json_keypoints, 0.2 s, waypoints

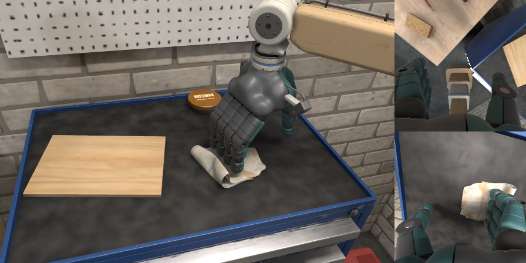R 384 -564 1006, -3 -5 -100, 53 84 -6, 139, tips 0 -84 181, 43 81 184, 14 81 184, -14 81 184, -43 81 184. L 654 -25 1133, 0 0 -100, 0 -100 0, 156, tips 0 97 180, 43 -93 183, 14 -93 183, -14 -93 183, -43 -93 183. Camera 230 3 1456, 38 -70 -61, -87 -50 4
{"right": {"points": [388.2, -558.1, 1126.2, 341.6, -631.4, 1011.2, 426.9, -497.0, 1001.6], "thumb": [0.0, -84.3, 180.7], "index": [42.7, 80.9, 183.7], "middle": [14.2, 80.9, 183.7], "ring": [-14.2, 80.9, 183.7], "little": [-42.7, 80.9, 183.7]}, "left": {"points": [654.7, -25.5, 1253.3, 654.7, -113.5, 1133.1, 654.0, 62.9, 1133.5], "thumb": [0.0, 96.6, 180.2], "index": [42.7, -93.4, 183.4], "middle": [14.2, -93.4, 183.4], "ring": [-14.2, -93.4, 183.4], "little": [-42.7, -93.4, 183.4]}}

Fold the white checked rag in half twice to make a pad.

{"right": {"points": [388.0, -557.7, 1124.8, 341.8, -631.3, 1009.9, 426.8, -496.7, 1000.2], "thumb": [0.0, -84.2, 180.8], "index": [42.7, 81.8, 183.6], "middle": [14.2, 81.8, 183.6], "ring": [-14.2, 81.8, 183.6], "little": [-42.7, 81.8, 183.6]}, "left": {"points": [654.9, -25.7, 1253.3, 654.8, -113.5, 1133.0, 654.2, 62.9, 1133.5]}}
